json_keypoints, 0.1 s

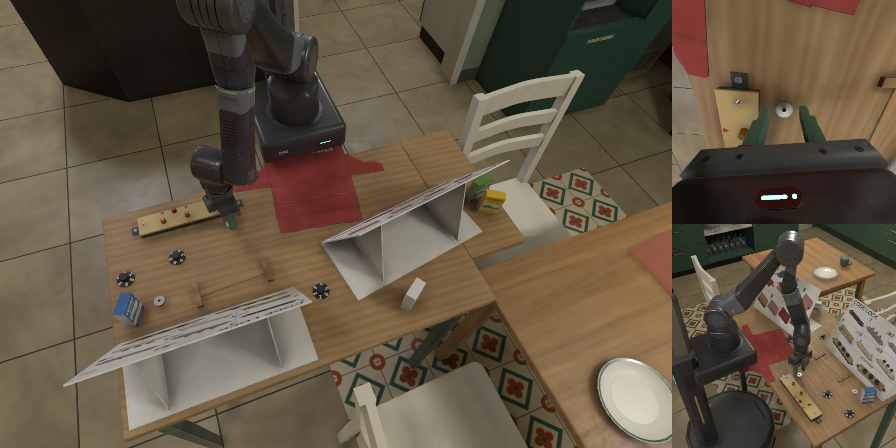R 314 -271 836, 0 0 -100, 98 18 0, 42. Base. Camera 967 -253 1770, -49 23 -84, 36 93 4
{"arm": {"points": [313.8, -271.4, 956.3, 283.2, -276.7, 836.4, 344.0, -265.7, 836.3]}, "base": [0.0, 0.0, 0.000]}

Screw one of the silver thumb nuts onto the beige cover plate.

{"arm": {"points": [313.7, -271.7, 940.6, 283.1, -277.1, 820.6, 343.9, -266.1, 820.5]}}
